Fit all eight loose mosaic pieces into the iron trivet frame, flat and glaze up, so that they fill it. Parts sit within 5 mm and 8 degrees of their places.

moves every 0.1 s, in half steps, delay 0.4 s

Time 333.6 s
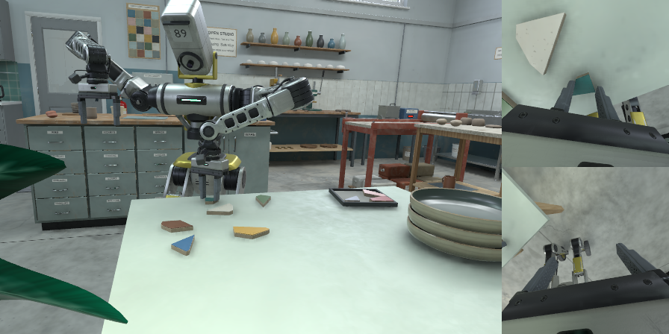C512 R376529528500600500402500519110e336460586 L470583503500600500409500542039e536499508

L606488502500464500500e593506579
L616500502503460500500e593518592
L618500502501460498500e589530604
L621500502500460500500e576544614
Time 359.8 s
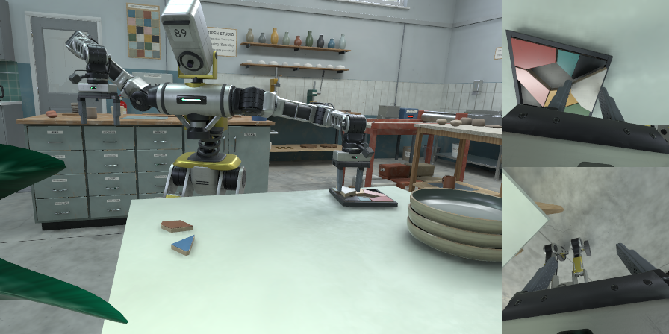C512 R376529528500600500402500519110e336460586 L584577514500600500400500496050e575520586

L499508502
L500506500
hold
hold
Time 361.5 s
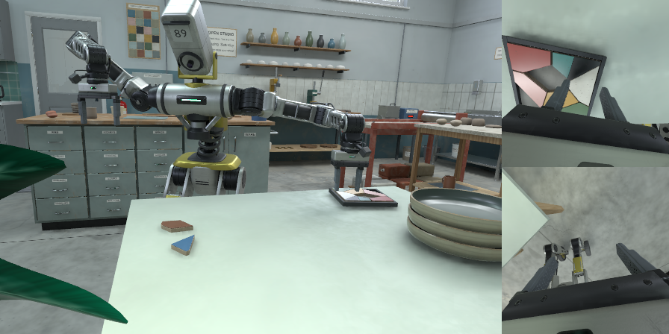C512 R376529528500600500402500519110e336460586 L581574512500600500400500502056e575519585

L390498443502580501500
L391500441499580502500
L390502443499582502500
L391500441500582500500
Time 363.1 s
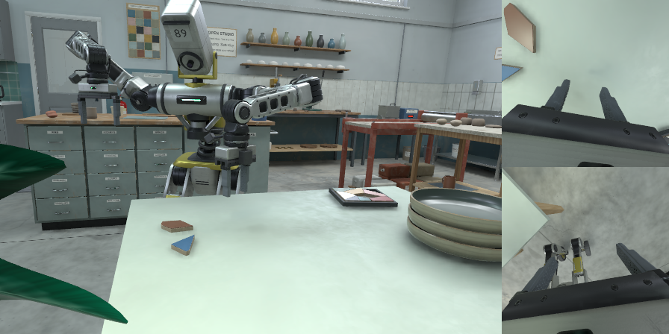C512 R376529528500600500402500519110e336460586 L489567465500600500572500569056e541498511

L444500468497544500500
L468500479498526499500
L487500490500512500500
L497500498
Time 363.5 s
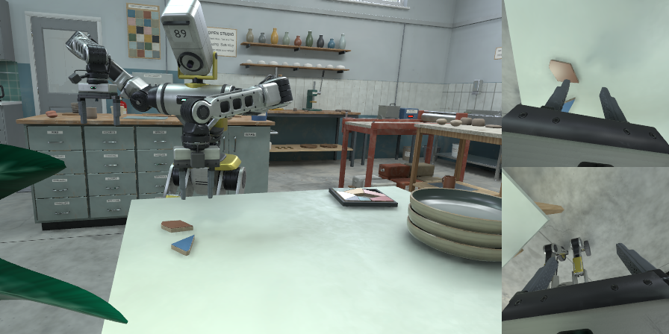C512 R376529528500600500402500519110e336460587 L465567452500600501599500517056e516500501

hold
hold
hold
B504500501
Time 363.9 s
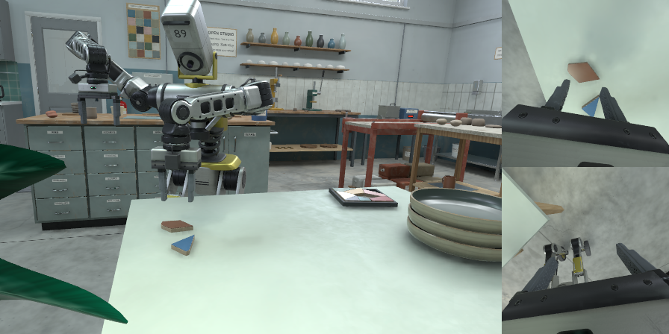C512 R376529528500600500402500519110e336460587 L456567448500600501600500494056e505502500

B516500506
B532500513
B545501518
B550501520
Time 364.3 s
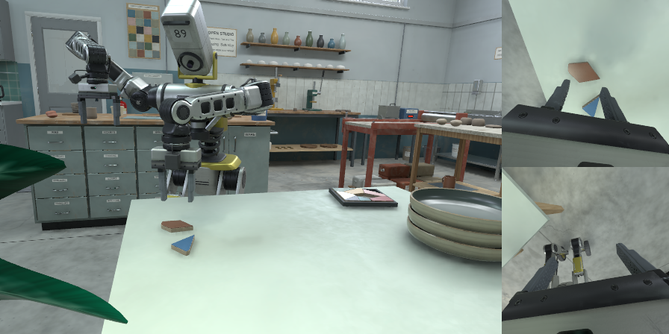C512 R376529528500600500402500519110e336460587 L456567448500600500600500494056e505502500

B547501518
B537500514
B521500509
hold
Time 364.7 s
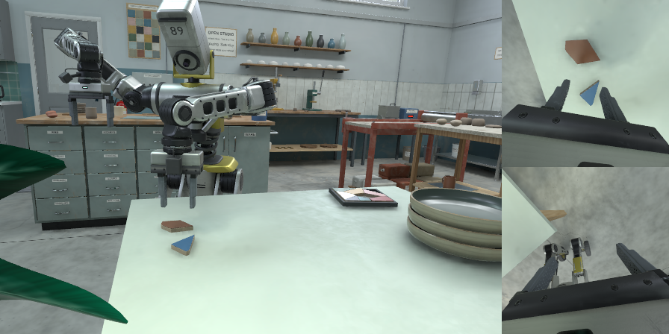C512 R376529510500600500401500515110e335460571 L460567433500600500600500498056e507502490

hold
L499498502
hold
hold
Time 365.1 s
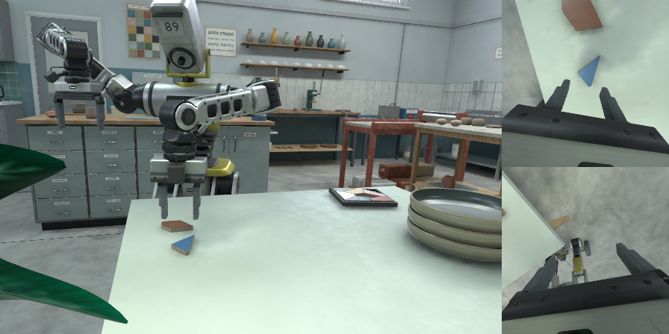C512 R377529493500600500401500511110e333460549 L464567420500600501600500502056e509502476

hold
L500510500500500500506
L499524502
L499540502
L500550500
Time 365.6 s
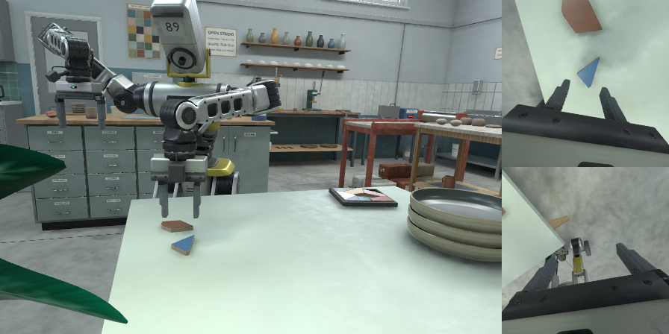C512 R377529494500600500401500511110e333460550 L464567421500600500600500502056e509502477

L500546500
L500530500
L500514500
hold
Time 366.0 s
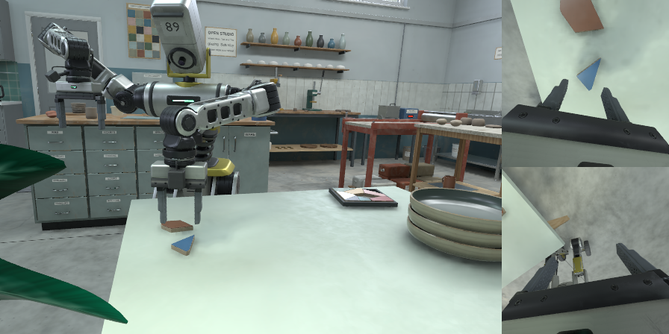C512 R377529494500600500401500511110e333460550 L464572421500600500600500502062e508505476

hold
hold
hold
L502506501
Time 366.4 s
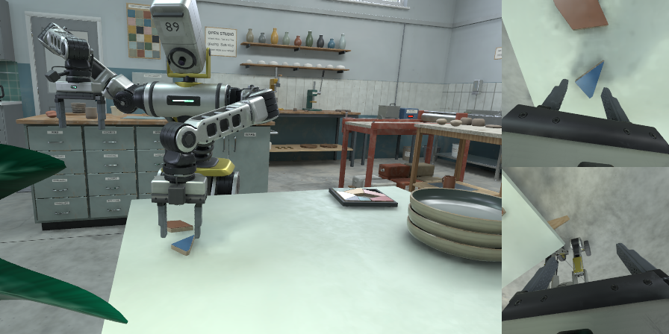C512 R377529494500600500401500511110e333460550 L464579421500600500600500502062e507509476

L502514501
L501520498
L501520498
L500514500
L500508500498500499473
hold
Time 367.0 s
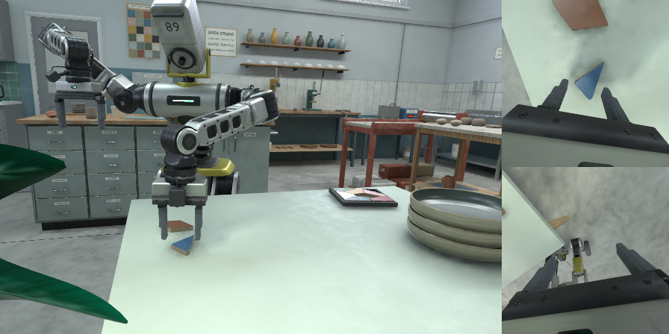C512 R377529494500600500401500511110e333460550 L464580421500600500600500502062e508509476

hold
hold
L499498502
L502482504500498500492
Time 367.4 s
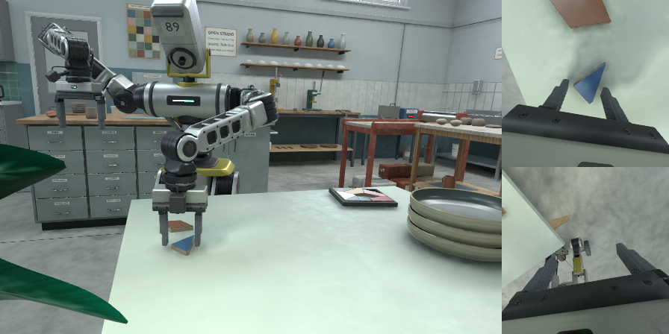C512 R377529494500600500401500511110e333460550 L464584421500600500600500502045e507511476

L509464507500494500500
L528452520500480500500
L548452536502464501500
L573468553502448501500
L589488568500434500500
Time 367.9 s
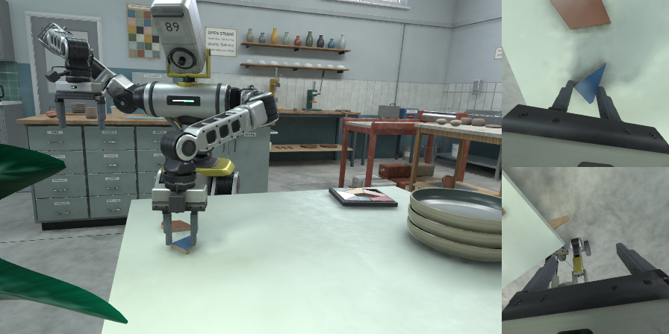C512 R377529494500600500401500511110e333460550 L464582421501600500600500502043e508510476

L598500576500426500500e611478553
L601502578502424501500e607480565
L603502579502424501500e601492572
L601500578503424500500e595500580
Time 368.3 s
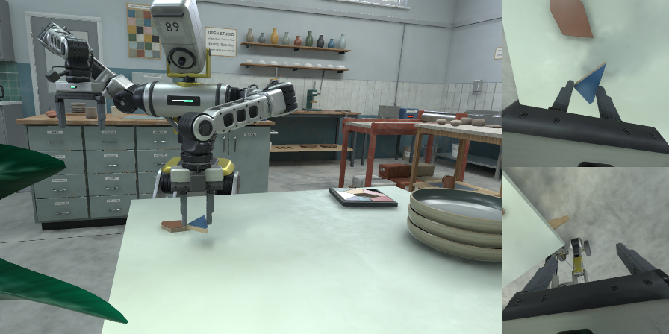C512 R377529494500600500401500511110e333460550 L474573429500600499596500527043e523503480

L603500577503422500500
L604502578500422500500
L603502579500424500500
L601500578503424500500
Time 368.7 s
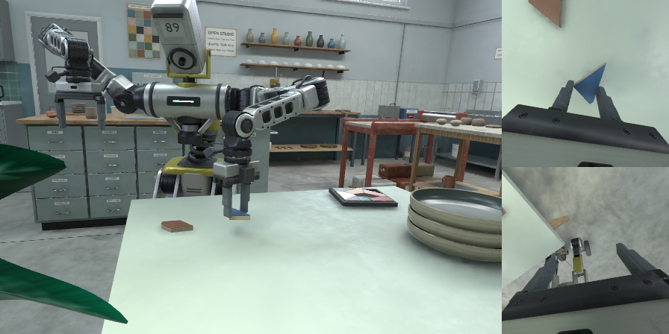C512 R377529494500600500401500511110e333460550 L496573445500600499567501574043e547499493

L600500577503424500500
L601500578501424498500
L603500577501424498500
L603502577500424500500e507548626
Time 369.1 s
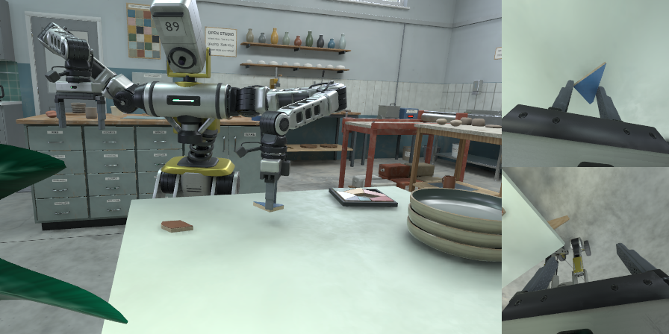C512 R377529494500600500401500511110e333460550 L518573462500600499515501599043e565502516

L601502578502426501500
L601500578502426501500
L603500577501424498500
L603500577501424498500e473528586
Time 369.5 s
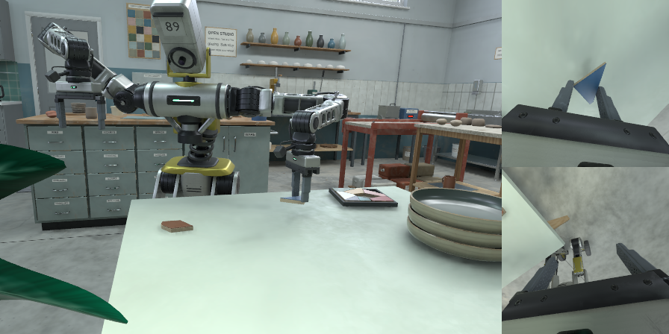C512 R377529494500600500401500511110e333460550 L540573479500600499458501591043e574510543

L604500578501424498500e470526576
L603500577501424498500e473518560
L603500577503424500500e476512550
L603500577502426501500e480512535
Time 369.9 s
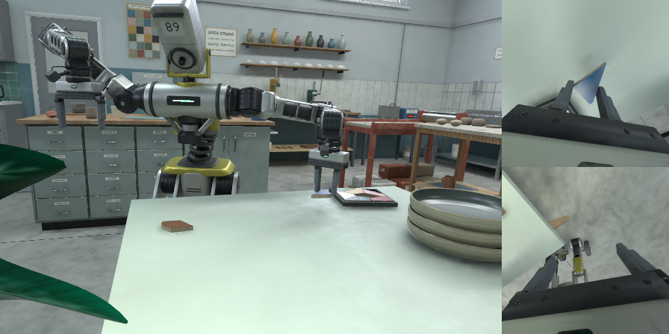C512 R377529494500600500401500511110e333460550 L562573496499600499415500553043e571519568

L603500577501426498500e484508526
L600500574501428498500e490504515
L586502566501436498500
L569506552501450498500
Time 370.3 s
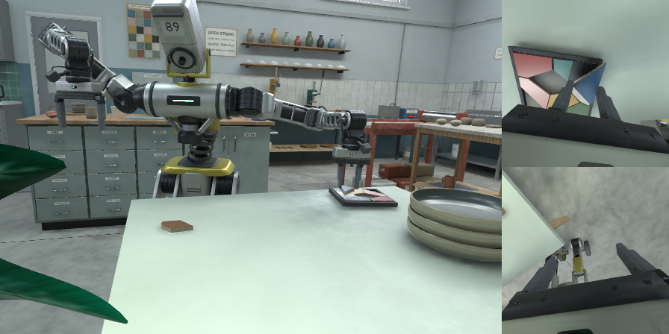C512 R377529494500600500401500511110e333460550 L585573513500600500400499498043e565523582

L546512532500468497500
L524518514500484497500
L509512505501494498500
L503504500500498500500
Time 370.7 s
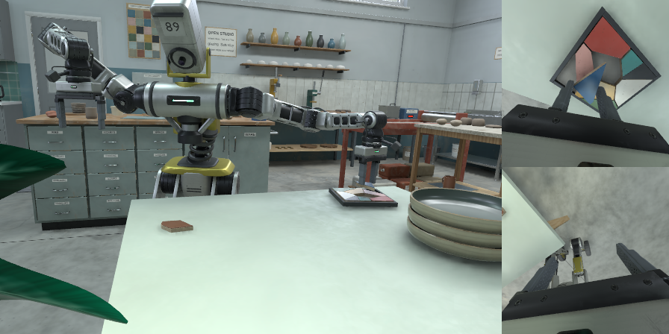C512 R377529494500600500401500511110e333460550 L606574529499600500415499447043e563525586

L501500498
hold
hold
L497500500
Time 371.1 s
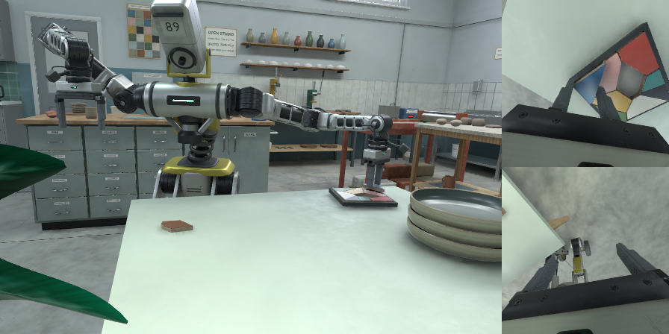C512 R377529494500600500401500511110e333460550 L612577534500600500425500433043e563525586

L496502502
L499506502
L500510500
L500510500
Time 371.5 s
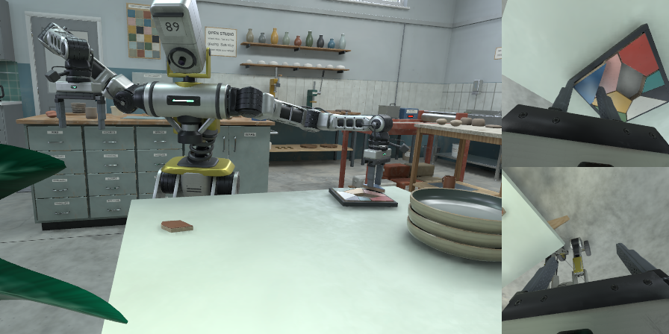C512 R377529494500600500401500511110e333460550 L612577534500600500425500433043e563525586

L500510500
L500508500
L500506500
hold
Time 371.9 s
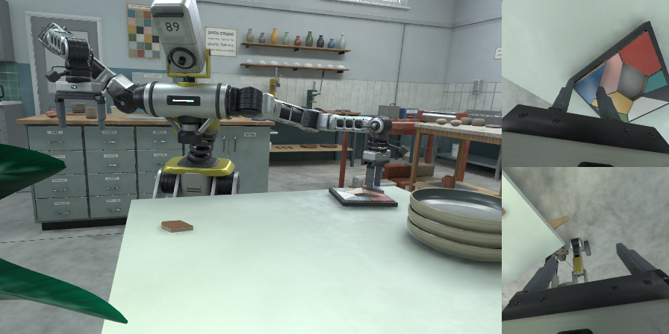C512 R377529494500600500401500511110e333460550 L612578534500600500425500433043e562525587

hold
hold
L500500500500500500510
L500500500500500500507e500508497
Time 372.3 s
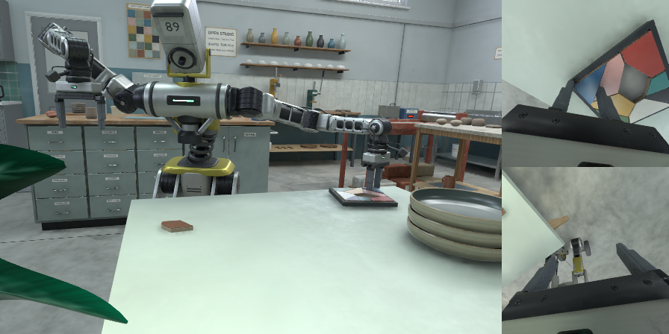C512 R377529494500600500401500511110e333460550 L612580534500600500425500433043e562525587

hold
hold
L496492499
L488476496
L470470484
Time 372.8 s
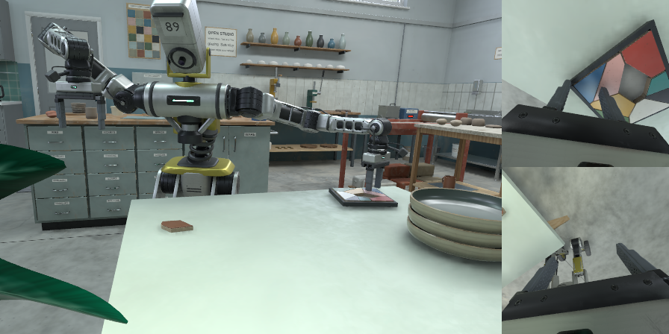C512 R377529494500600500401500511110e333460550 L612580534500600500425500433052e562526586

L445478469500498500500
L421490458502496501519
L400498449e498488509
L388500442500496500500e503490500
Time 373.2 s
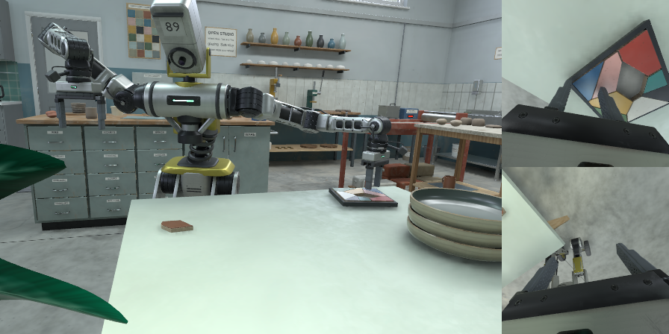C512 R377529494500600500401500511110e333460550 L611578533500600500425500433050e562525587

L383500438e508500486
L383500438499496502500e514502476
L385500439e521500461
L386500438500496503500e528500446
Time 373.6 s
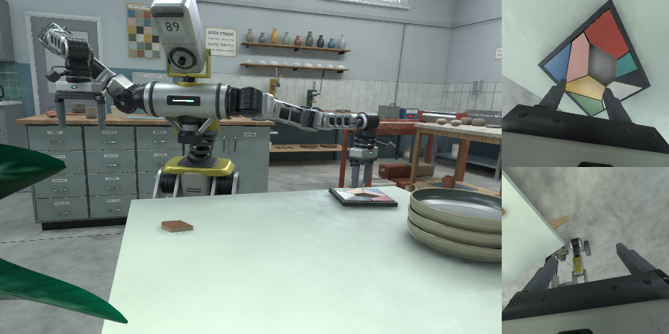C512 R377529494500600500401500511110e333460550 L595575525500600500427500432069e561524589

L385500436e533494429
L383500438499496502500e534482412
L383500438e534470397
L386500438499496502500e529458377
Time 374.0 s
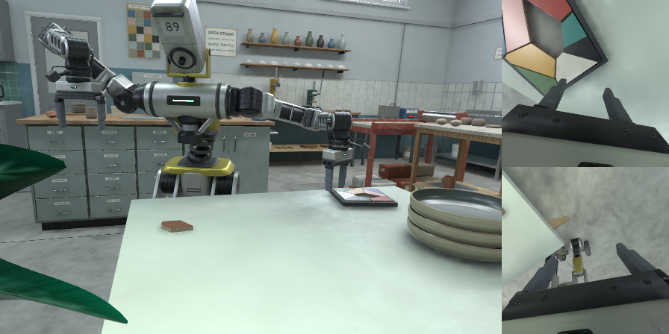C512 R377529494500600500401500511110e333460550 L569575512501600500429501430069e564524584

L386500438500496500500
L383500438500496500500
L385498436499496502500
L383500438499496502500
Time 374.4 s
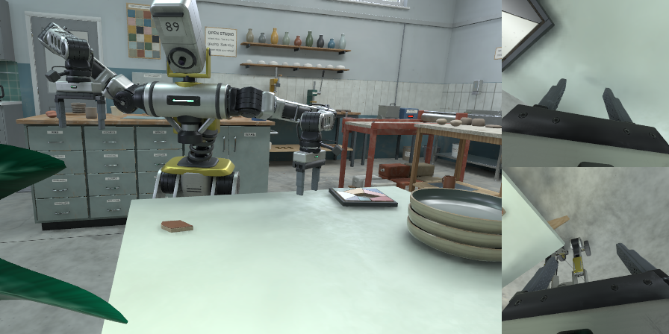C512 R377529494500600500401500511110e333460550 L544575498500600500430500428069e572520565

L383500438499496502500
L383500435499496502500
L383498435499496502500
L383498435
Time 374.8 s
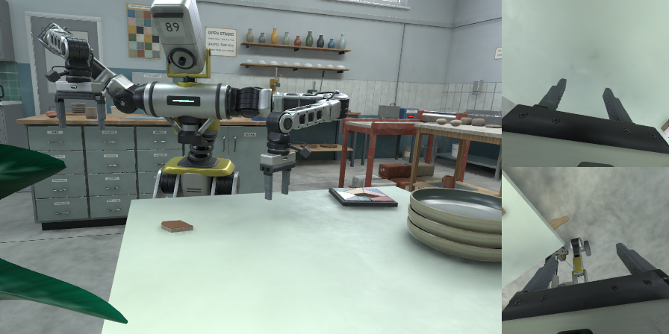C512 R377529494500600500401500511110e333460550 L519575485501600500433501426069e572507532

L383500435499496502500e395486407
L382500437
L382498437499496502500
L391502441
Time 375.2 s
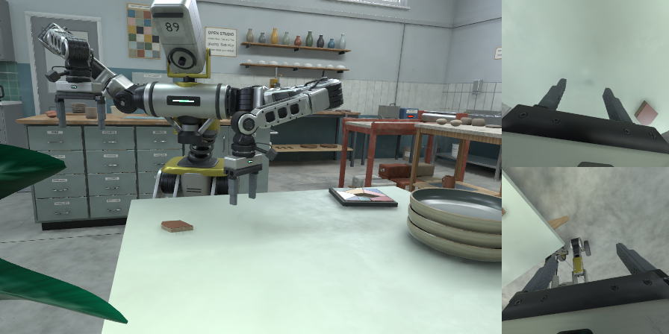C512 R377529494500600500401500511110e333460550 L494575472501600500435501424069e556499502

L407506449498498503500
L431512461498498503500
L459520475
L480520487
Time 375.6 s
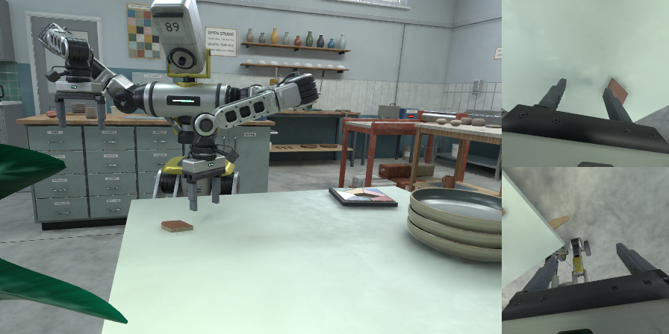C512 R377529494500600500401500511110e333460550 L469575459501600501437501422069e532498484

hold
hold
hold
L500506497
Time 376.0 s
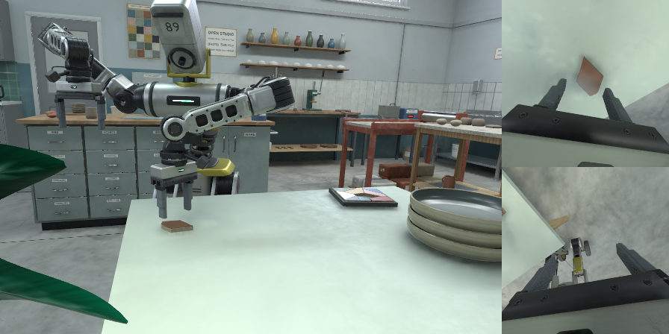C512 R377529494500600500401500511110e333460550 L453578451500600500438501421069e517501478

L500514497
L498520499
L500520500
L500514500
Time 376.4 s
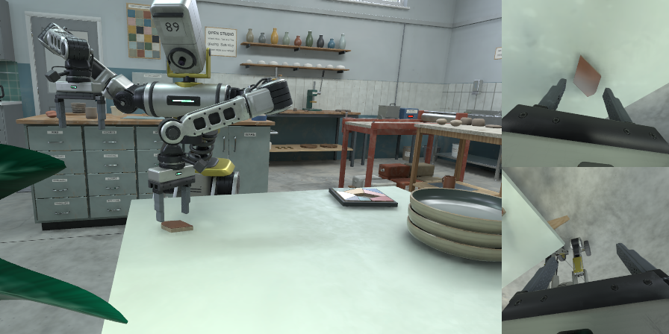C512 R377529494500600500401500511110e333460550 L453579451500600500438500421069e516502478

L500508500500498500474
hold
hold
hold
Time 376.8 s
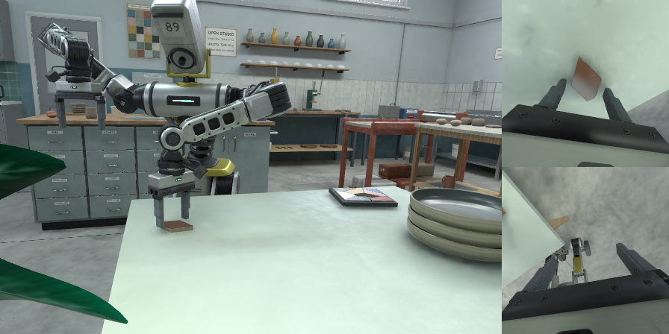C512 R377529494500600500401500511110e333460550 L453583450500600500438500421069e515504477

L500498500
L504482501
L512464504500500500490
L532452515
L554452525e559462522
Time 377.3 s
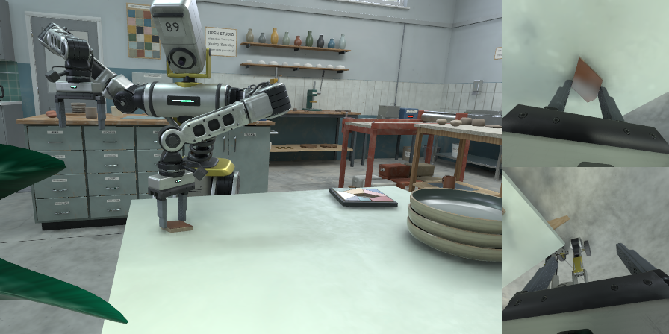C512 R377529494500600500401500511110e333460550 L453584450500600500439500421050e515505477

L583468538500498500500
L604490547
L613500551501498498500
L616500554501498498500
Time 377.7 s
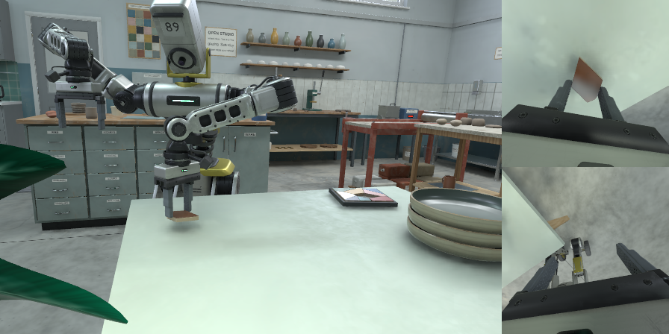C512 R377529494500600500401500511110e333460550 L458576453500600500439500421050e520501479

L617500555501498498500
L616500554502498501500
L617500552501496498500
L619502553
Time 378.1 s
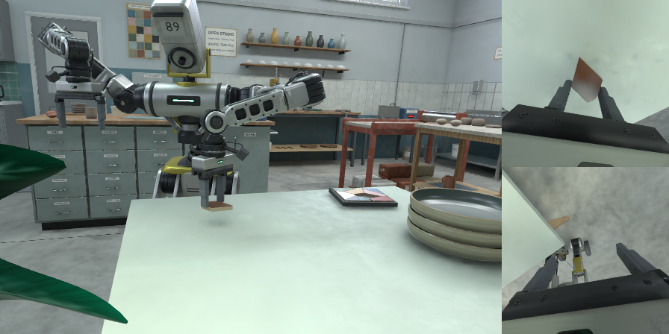C512 R377529494500600500401500511110e333460550 L480573463500600499440499420050e540497489

L619502553501498498500
L619500553
L619500553501498498500
L617500552501496498500e514554636
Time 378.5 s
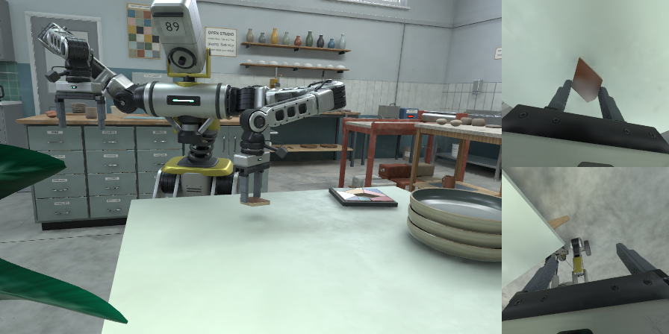C512 R377529494500600500401500511110e333460550 L506573474500600500442500419050e562500510

L619500553
L619502553500498500500
L620502555501498498500
L620500555501498498500e476528585
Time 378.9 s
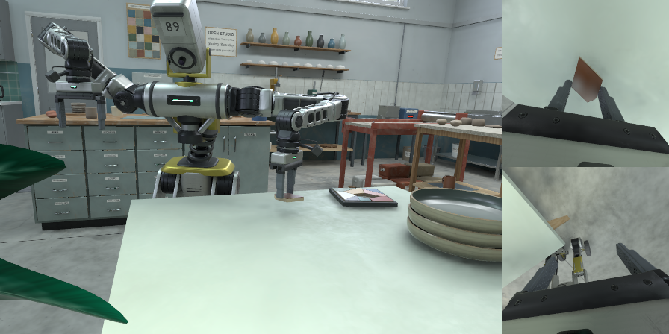C512 R377529494500600500401500511110e333460550 L531573486500600500443500418050e574509540

L620500555501496498500e476518568
L621500553e479510555
L621500553e483506540
L617500552500498497500e488500528
